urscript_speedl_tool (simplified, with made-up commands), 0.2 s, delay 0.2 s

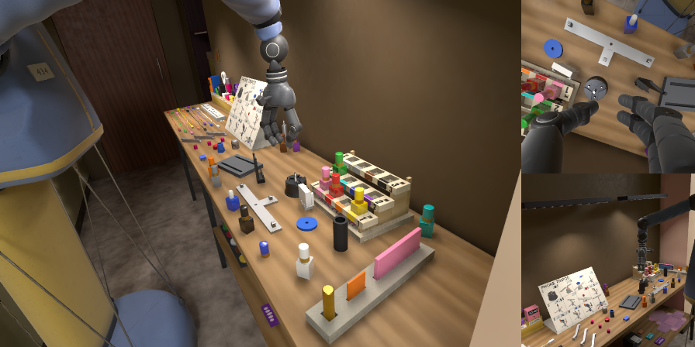R 25 327 870, -1 100 1, -67 -1 74, 31, tips 0 -28 177, 15 26 178, -15 26 178. Base. Camera 1323, -6 45 89, 99 13 0

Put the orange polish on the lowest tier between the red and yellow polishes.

speedl(in_tool([0.065, 0.285, 0.031, 0.06, -0.02, -0.30]), a=5)
rq_move(203)
set_thumb([0.000, 0.000, 0.000])
set_index([0.000, 0.000, 0.000])
set_middle([0.000, 0.000, 0.000])
set_base([0.000, 0.000, 0.00])
